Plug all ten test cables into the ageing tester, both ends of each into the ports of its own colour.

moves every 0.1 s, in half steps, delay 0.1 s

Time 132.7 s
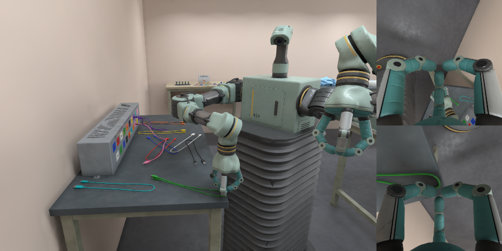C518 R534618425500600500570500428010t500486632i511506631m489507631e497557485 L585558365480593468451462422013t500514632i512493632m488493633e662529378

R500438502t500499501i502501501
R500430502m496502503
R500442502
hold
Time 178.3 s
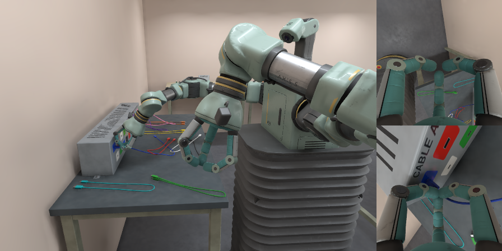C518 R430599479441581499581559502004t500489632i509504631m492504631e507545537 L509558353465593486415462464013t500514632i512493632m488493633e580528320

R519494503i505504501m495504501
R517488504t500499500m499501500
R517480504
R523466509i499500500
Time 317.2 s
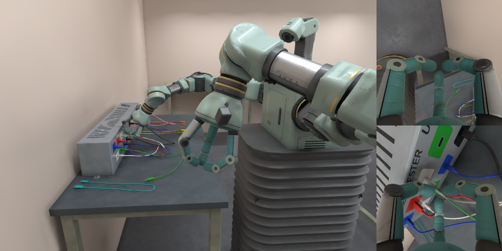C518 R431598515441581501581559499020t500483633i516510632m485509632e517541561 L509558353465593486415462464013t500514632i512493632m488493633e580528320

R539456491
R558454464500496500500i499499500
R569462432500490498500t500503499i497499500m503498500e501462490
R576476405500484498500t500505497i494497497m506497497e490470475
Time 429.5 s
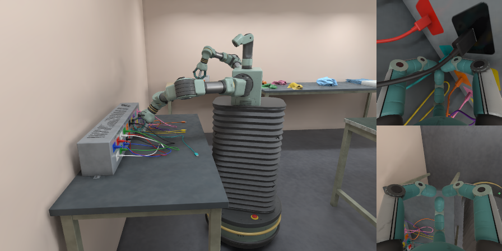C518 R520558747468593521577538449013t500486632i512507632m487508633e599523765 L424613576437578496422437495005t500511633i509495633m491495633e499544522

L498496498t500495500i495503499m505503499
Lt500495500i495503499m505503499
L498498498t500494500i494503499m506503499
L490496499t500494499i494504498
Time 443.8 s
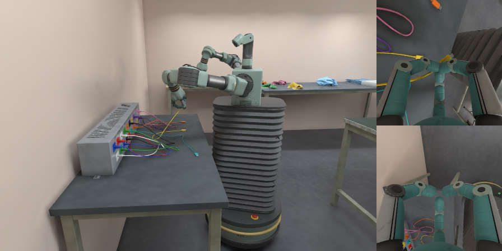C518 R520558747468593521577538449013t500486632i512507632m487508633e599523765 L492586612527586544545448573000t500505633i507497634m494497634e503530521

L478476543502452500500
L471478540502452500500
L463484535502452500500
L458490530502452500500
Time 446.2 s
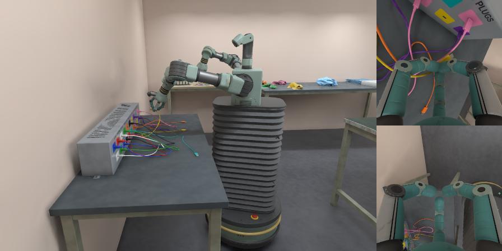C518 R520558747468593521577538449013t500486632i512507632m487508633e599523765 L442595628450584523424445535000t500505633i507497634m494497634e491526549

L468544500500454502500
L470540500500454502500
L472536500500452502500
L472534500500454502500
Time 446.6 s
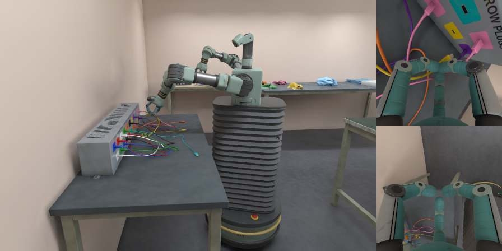C518 R520558747468593521577538449013t500486632i512507632m487508633e599523765 L436603628445583508418445513000t500505633i507497634m494497634e487530559

L465536499500466502500
L457536498500480500500
L457528494
L463516495
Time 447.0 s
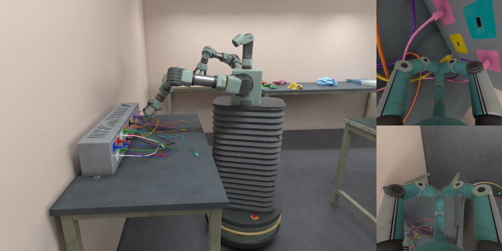C518 R520558747468593521577538449013t500486632i512507632m487508633e599523765 L429610628445583496417444494000t500505633i507497634m494497634e485537569

L479504497
L492498497
hold
hold
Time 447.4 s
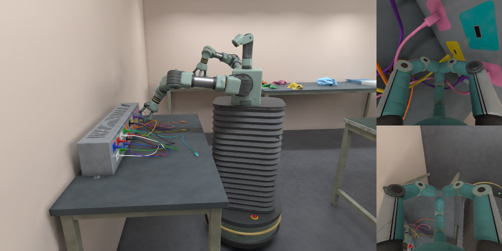C518 R520558747468593521577538449013t500486632i512507632m487508633e599523765 L425612628445583495417444494000t500505633i507497634m494497634e485538570

hold
L498498498
L496498499
L494498499
L492498497
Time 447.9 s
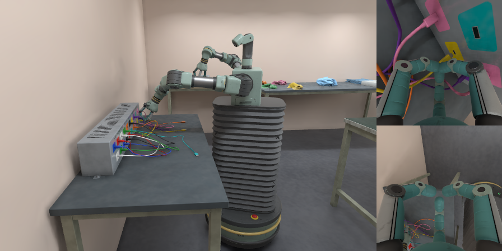C518 R520558747468593521577538449013t500486632i512507632m487508633e599523765 L425612628445583495417444494000t500505633i507497634m494497634e485538570

L492498497
L492498497
L494500499
L496504501
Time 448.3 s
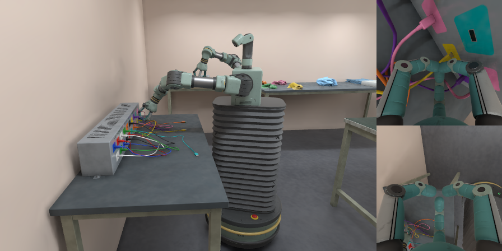C518 R520558747468593521577538449013t500486632i512507632m487508633e599523765 L423612628445583495417444494000t500505633i507497634m494497634e485539570

L496506503
L496506503
L496502503
L494500499
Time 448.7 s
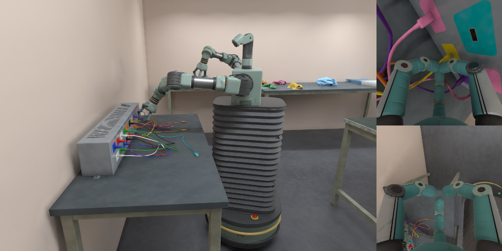C518 R520558747468592521577538449013t500486632i512507632m487508633e599523765 L422613629445583496417444494000t500505633i507497634m494497634e485540572

L492498497
L489496493i474514472m525514472
L487496494t500483485i476513476m523513477
L485494492t500486488i479512481m520512481
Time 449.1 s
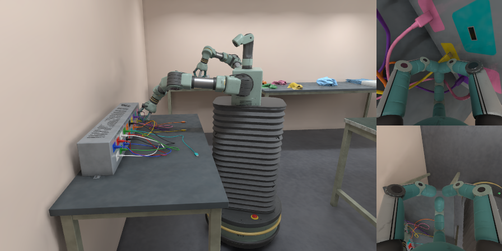C518 R521558747468592521577538449013t500486632i512507632m487508633e599523765 L422613629445583496417445494000t500504633i507496634m494496634e485540572

L483494490t500488490i482510484m517510484
L481494491t500491492i485509488m514509488
Lt500493494i488507491m511507491
Lt500496497i492506495m507506495
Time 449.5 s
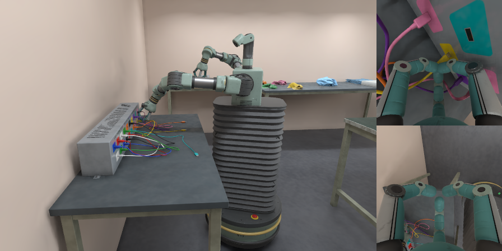C518 R521558747468592521577538449013t500486632i512507632m487508633e599523765 L421612629445584496417445494000t500504633i507494634m494494634e485540572

hold
hold
L489500491
Li492507494m507507495
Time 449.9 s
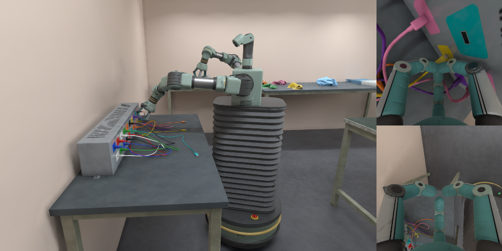C518 R520558747468593521577538449013t500486632i512507632m487508633e599523765 L420612629444583496418444494000t500504633i506495635m494494634e485540572

Lt500495496i491507493m508507494
Lm509507493
Lt500494495i490507492m510507492
Li489508491m510508492
Lt500493494i488508490m511508491
Li488509490
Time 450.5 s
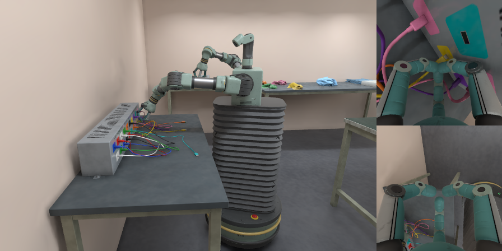C518 R520558747468592521577538449013t500486632i512507632m487508633e599523765 L420612629443582496418443494000t500504634i506495635m494495634e485540572

Lt500492493i487509489m512509490
Li486509488m513509489
Lt500491492m513510488
Li485510487m514510488
Lt500490491i485510486m515510487
Li484511485m515511486
Lt500489491i483511485m516511486
Lt500489490i483511484m516511485
Lt500488490i482512484m517512484
Li482512483
Lt500487489i481512482m518512483
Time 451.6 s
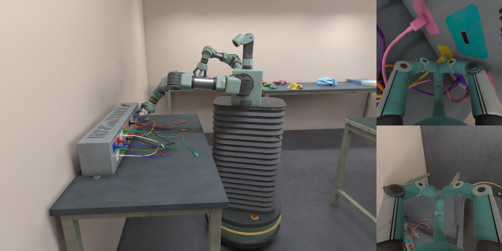C518 R520558747468592521577538449013t500486632i512507632m487508633e599523765 L420612629443582496418443494000t500504633i506495634m495495634e485540572

Li481513481m518513482
Lt500486488i480513481m519513481
Li480513480
Lt500485487i479514479m520514480
Li479514478m521514479
L497500492t500484486i478514477m521514478
L499502490m522514477
L503504490t500484485i477515476m522515477
L505504489t500483485i477515475m522515476
L507502491t500483484i476515474m523515475
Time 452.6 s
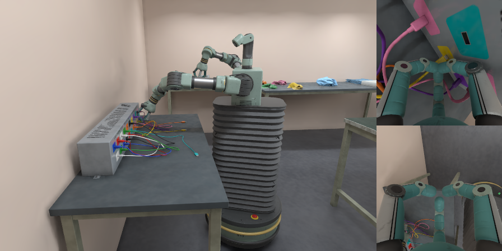C518 R520558747468593521577538449013t500486632i512507632m487508633e599523765 L420612628443582496418443494000t500504633i506495634m495495634e485540572

L511500494t500482483m523515474
L516498498i475516473m524516473
L518496500t500481483i475516472
L518494500t500481482i475516471m525516472e501492504
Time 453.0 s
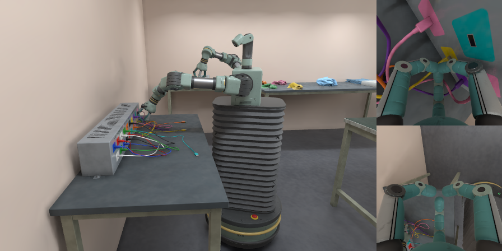C518 R520558747468593521577538449013t500486632i512507632m487508633e599523765 L421613628444583496417444494000t500504633i505495634m495495634e485540571

L516492498e501490504
L514492498
hold
hold
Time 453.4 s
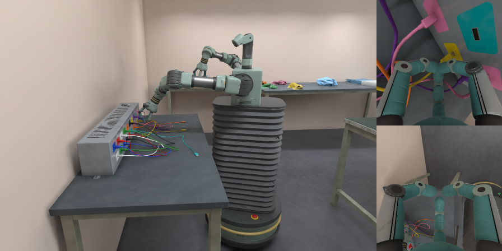C518 R520558747468593521577538449013t500486632i512507632m487508633e599523765 L424612628444583496417444494000t500504633i505495634m495495633e485538570

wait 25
L502496498t500483484i476515474m523515475
L502494498t500493491i487509486m512509486
Lt500507498i502500496m497500496
L500494500t500513500i509496499m490496499
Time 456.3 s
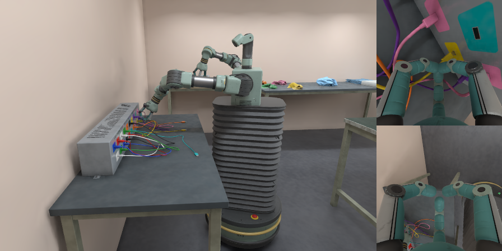C518 R520558747468593521577538449013t500486632i512507632m487508633e599523765 L424612628445583495417444494000t500504633i505496634m495496633e485538570

hold
L498498500m493496502
L496502499
L494506499
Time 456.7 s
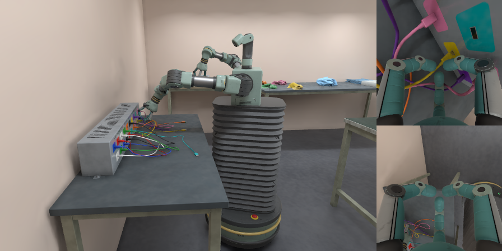C518 R520558747468593521577538449013t500486632i512507632m487508633e599523765 L424612628445583495417444494016t500517633i513492632m486492632e485538571

L494510497
L494510497t500495500i496502500m503502500
L495508497t500494500m504502500
L496504499i496502500
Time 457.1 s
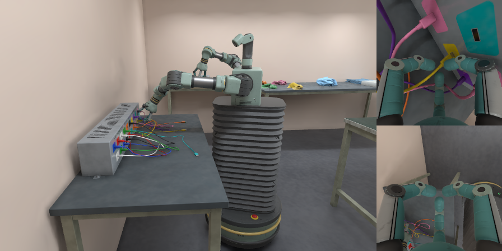C518 R520558747468593521577538449013t500486632i512507632m487508633e599523765 L422613628445583496417444493014t500515633i513493633m487493632e485539571

L498502498t500495500i495503500m504502501
L498500498t500495500m504502501
Lt500495500i495503500m504502501
L499500496t500495500i495503500m505502500
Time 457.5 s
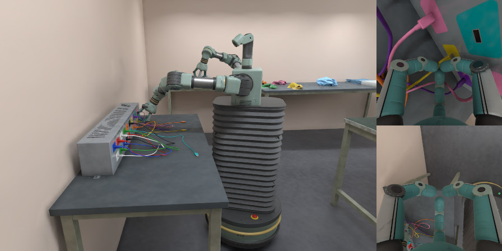C518 R520558747468593521577538449013t500486632i512507632m487508633e599523765 L422614628445583496417444493002t500509633i508495633m492496633e485540572

L499500496t500494500m501500500
Lt500494499i494504499
L498498498t500493499i494505498
L500494498t500494495i493506494m507504495
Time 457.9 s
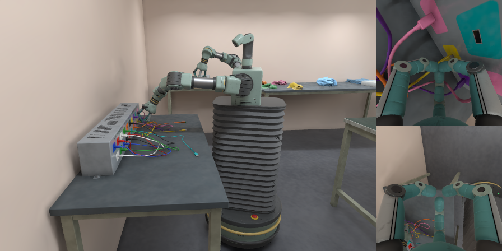C518 R520558747468593521577538449013t500486632i512507632m487508633e599523765 L422614628445583496417444494000t500506635i506495635m492496634e485540572

L500492498t500487489i484512484m518510486
L500490498t500480482i476516472m525515475
L500492498t500479480i474517469m526515472
Lt500480481i475517470
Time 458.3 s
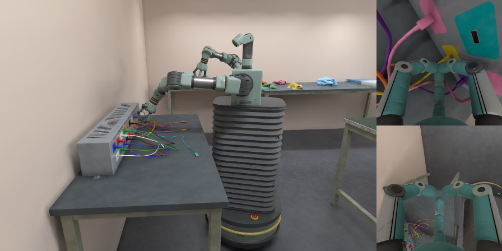C518 R520558747468593521577538449013t500486632i512507632m487508633e599523765 L422613628445583496417445494000t500504634i505495634m494496633e485540572

Li475517471
hold
hold
hold
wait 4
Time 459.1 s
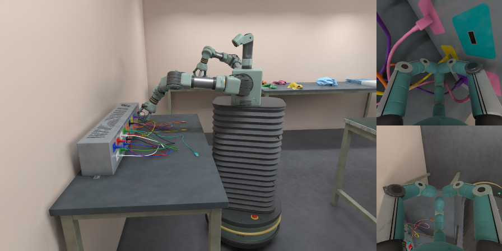C518 R520558747468593521577538449013t500486632i512507632m487508633e599523765 L421613628445583495417444494000t500504633i504495634m494496633e485539572

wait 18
L504496497
L506494497
L510494497
L512494496
